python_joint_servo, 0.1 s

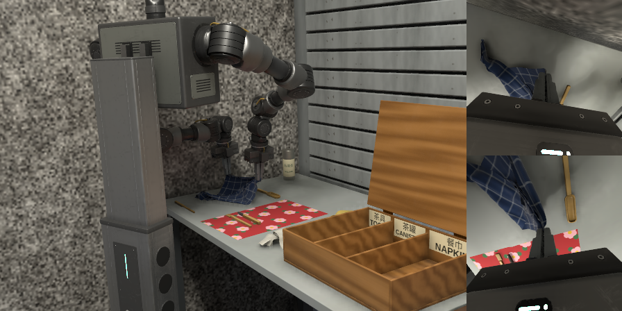R joints 69 11 -108 81 -56 -18 91, 493 -69 103, 8 12 -99, 91 -42 2, 3. L joints 21 -5 -23 77 23 -92 67, 545 124 95, 11 0 -99, 91 -41 10, 2. Torso joints 945. Base. Camera -1256 -1229 639, 79 58 -21, 58 -81 -6
right.servo_j([1.209, 0.200, -1.893, 1.417, -0.984, -0.318, 1.594])
right.gripper.move(0.003)
left.servo_j([0.359, -0.085, -0.398, 1.350, 0.394, -1.612, 1.164])
left.gripper.move(0.002)
torso.move(0.945)
base.move(0.000, 0.000, 0.000)

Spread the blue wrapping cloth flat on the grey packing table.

right.servo_j([1.243, 0.213, -1.866, 1.488, -1.043, -0.338, 1.668])
right.gripper.move(0.002)
left.servo_j([0.356, -0.073, -0.402, 1.436, 0.391, -1.650, 1.146])
left.gripper.move(0.000)
